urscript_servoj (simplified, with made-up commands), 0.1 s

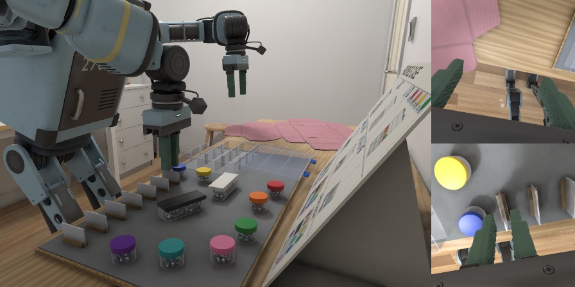R joints 119 49 -117 116 -96 68 -105, 424 -234 57, -1 1 -100, -14 -99 -1, 18. L joints 118 46 -96 112 90 -85 57, 472 205 170, 6 -1 -100, -15 -99 0, 90. Torso joints 439. Base. Camera 698 -790 265, -28 92 -26, 96 29 0
right: servoj([2.0686, 0.8578, -2.0432, 2.0292, -1.6790, 1.1830, -1.8263])
right: rq_move(212)
left: servoj([2.0656, 0.8102, -1.6781, 1.9527, 1.5662, -1.4805, 0.9867])
left: rq_move(46)
set_torso([0.439])
set_base([0.000, 0.000, 0.0000])

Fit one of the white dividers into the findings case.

right: servoj([2.0374, 0.8498, -2.0513, 2.0144, -1.7102, 1.1601, -1.8144])
right: rq_move(225)
left: servoj([2.0658, 0.8106, -1.6779, 1.9536, 1.5662, -1.4806, 0.9871])
set_base([0.000, 0.000, -0.0001])
